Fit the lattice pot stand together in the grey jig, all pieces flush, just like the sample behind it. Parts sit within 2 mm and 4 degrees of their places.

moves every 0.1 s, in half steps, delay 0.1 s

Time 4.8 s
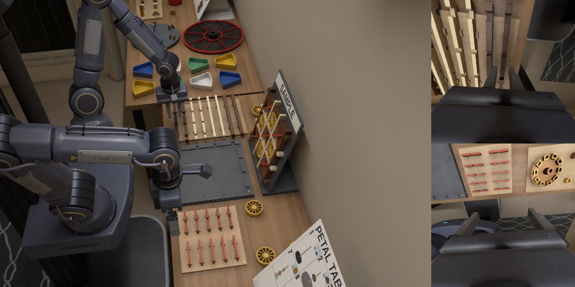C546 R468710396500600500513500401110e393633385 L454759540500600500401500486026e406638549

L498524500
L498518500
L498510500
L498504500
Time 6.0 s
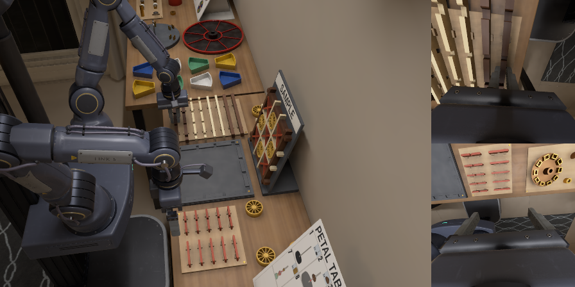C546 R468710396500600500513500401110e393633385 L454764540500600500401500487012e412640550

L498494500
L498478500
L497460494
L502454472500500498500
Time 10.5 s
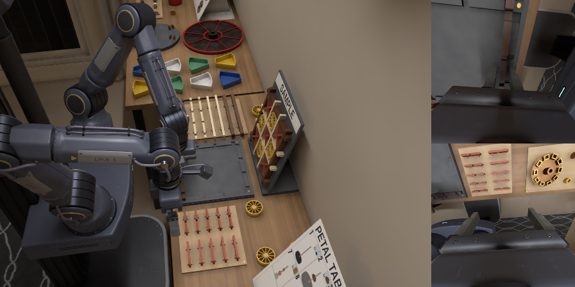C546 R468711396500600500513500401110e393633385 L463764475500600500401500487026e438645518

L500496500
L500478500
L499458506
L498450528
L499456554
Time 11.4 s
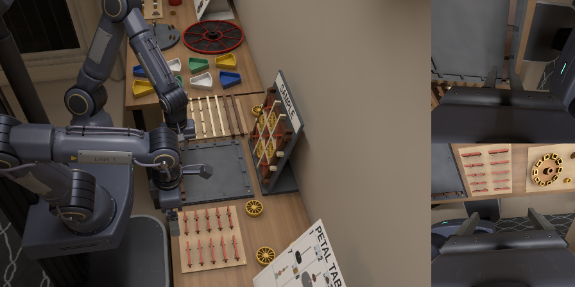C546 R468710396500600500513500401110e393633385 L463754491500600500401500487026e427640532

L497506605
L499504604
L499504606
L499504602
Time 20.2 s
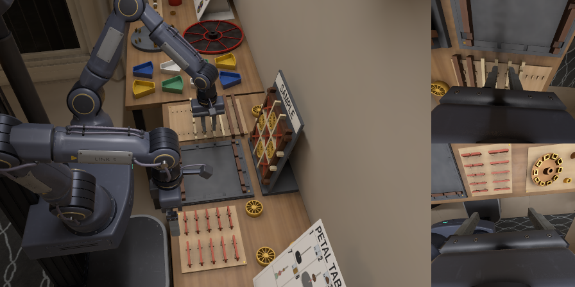C546 R468710396500600500513500401110e393633385 L485756520500600500401500487024e430646545

L448504577
L452502570
L464502551
L475500534
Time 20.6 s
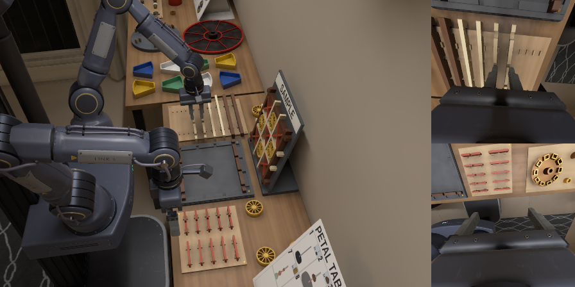C546 R468710396500600500513500401110e393633385 L474757537500600500401500487024e419643551

L487500517
hold
hold
hold
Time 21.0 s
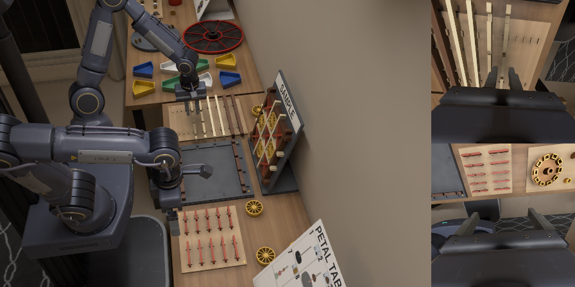C546 R468710396500600500513500401110e393633385 L471757542500600500401500487024e416643552

L498512500
L498524500
L498528500
L498524500
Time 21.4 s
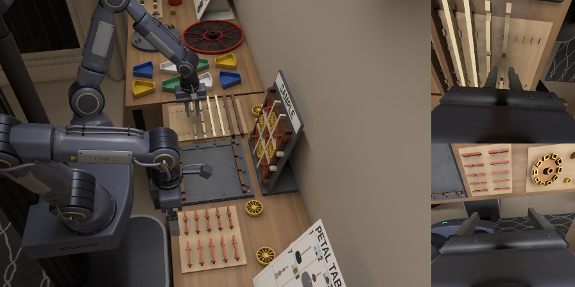C546 R468710396500600500513500401110e393633385 L471760542500600500401500487024e418644553

L498518500
L498512500
hold
hold
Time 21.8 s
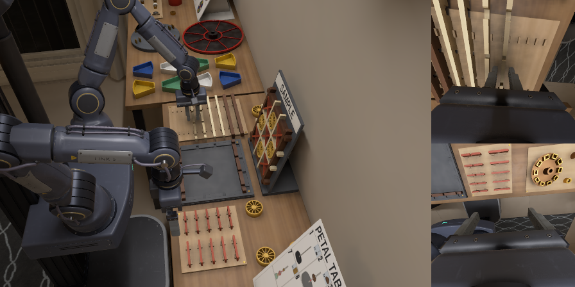C546 R468710396500600500513500401110e393633385 L471764542500600500401500487024e421646553

L500498498502500500476
hold
L498500500500500500500
hold
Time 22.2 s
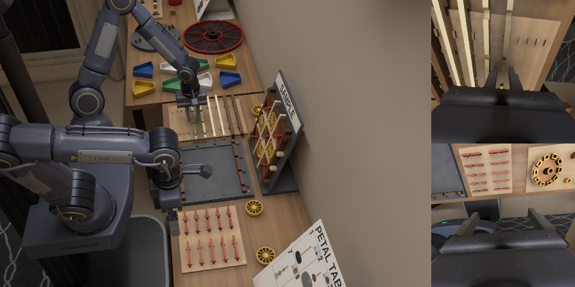C546 R468710396500600500513500401110e393633385 L471764542500600501401500487024e422646553

hold
hold
hold
hold
L498494498
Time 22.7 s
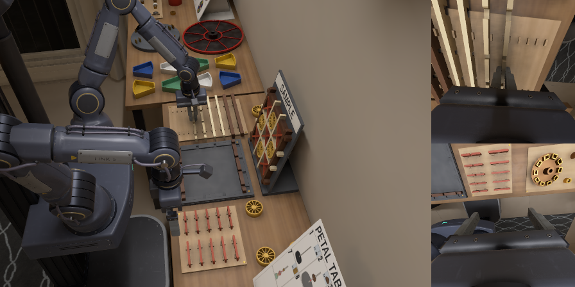C546 R468710396500600500513500401110e393633385 L471764542500600500401500487007e422646553

L498478498
L499460494
L502454474
L506458447500500498500
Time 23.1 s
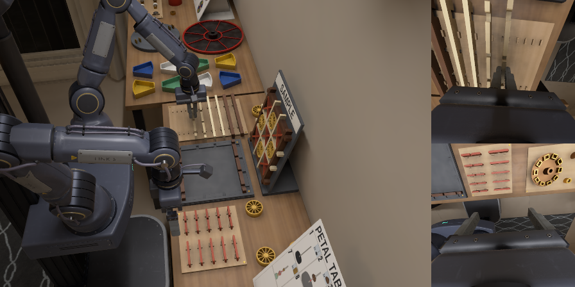C546 R468710396500600500513500401110e393633385 L471759541500600500401500487007e419644552

L509474423500500496500
L510490409500500496500
L510500403500500496500
L510500401500500496500
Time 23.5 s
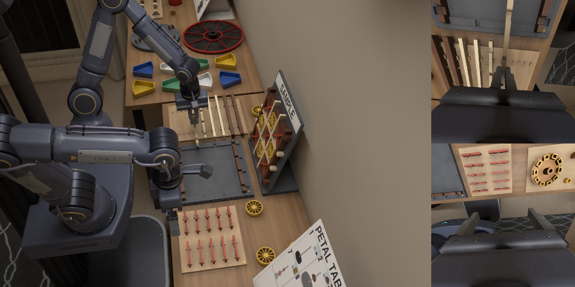C546 R468710396500600500513500401110e393633385 L474754523503600501401503487007e419641547

L510498405500500496500
L510498403500500496500
L510498403500500496500
L512498403500500496500
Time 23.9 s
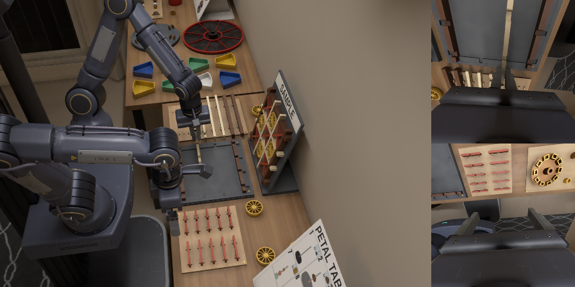C546 R468710396500600500513500401110e393633385 L476754502505600501401505487007e427642538

L510500403500500496500
L510502407500500496500
L508512427500500496500e532516457
L506524447
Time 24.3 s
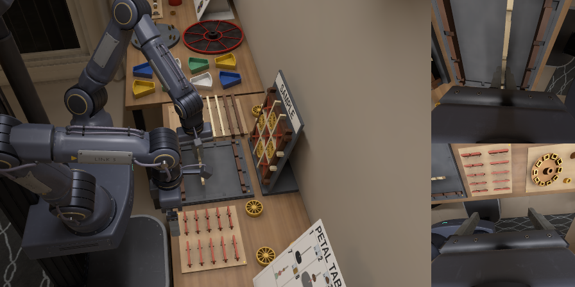C546 R468711396500600500513500401110e393633385 L479755482508600502401508487007e435644526

L502528474
L499526492
L498516500
L498506502
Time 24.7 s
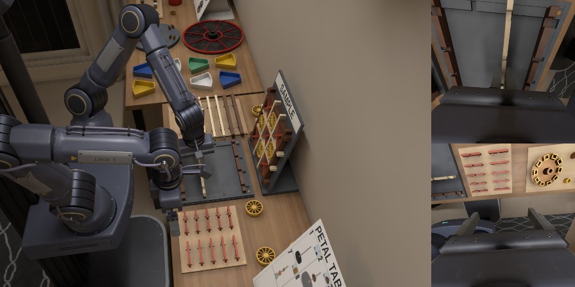C546 R468710396500600500513500401110e393633385 L480761477508600501401508487007e440647520

hold
hold
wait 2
L498504502
L498508502
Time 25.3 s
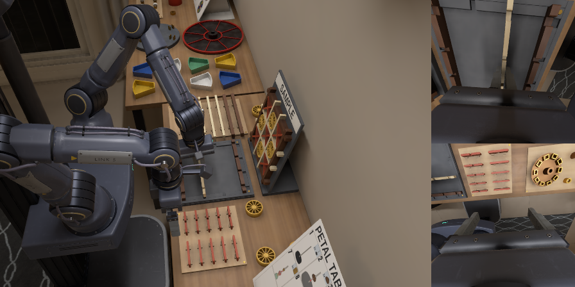C546 R468710396500600500513500401110e393633385 L480761477508600501401508487007e441648520

L496506500
L494502501
L492502501
L494502501
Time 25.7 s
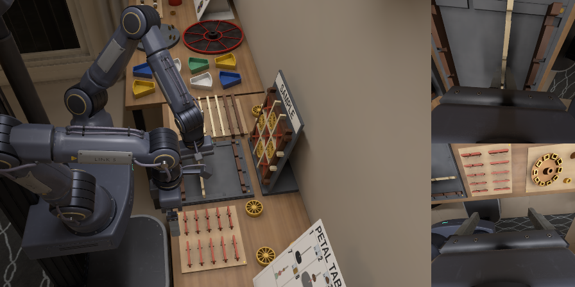C546 R468711396500600500513500401110e393633385 L480763477509600501401509487007e441648520

L496502500500500504500
L496504500499500510500
L498506500497500512500
L498506502497500512500
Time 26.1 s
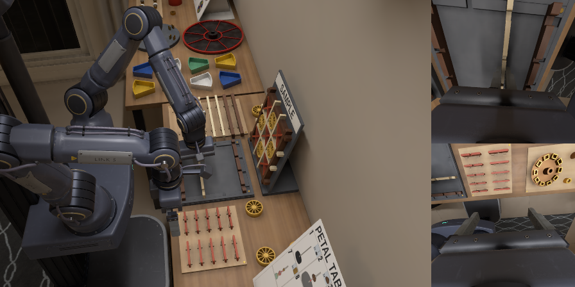C546 R468711396500600500513500401110e393633385 L480763477505600501401505487007e442649520

L498504500
hold
hold
L498500500500500500517
hold
